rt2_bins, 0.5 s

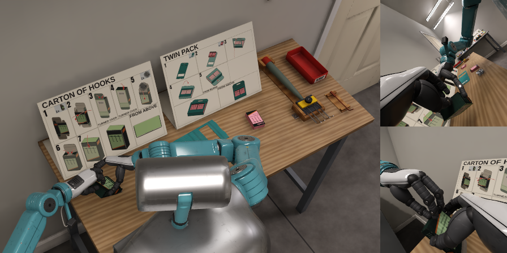R 428 -28 132, -10 70 -71, 98 17 3, 58, tips 13 9 124, 21 82 126, 4 83 125. L 420 -9 163, 9 -53 -84, -14 83 -54, 8, tips 16 -36 124, 21 -59 126, 4 -58 125. Base. Camera -318 417 1567, 42 -45 -79, -65 -76 9

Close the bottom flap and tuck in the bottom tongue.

0 136 132 116 103 127 121 141 130 128 128 128 128 128 128 128 128 127 142 142 131 131 141 183 128 139 128 128 119 128 128 119 128 128 128 128
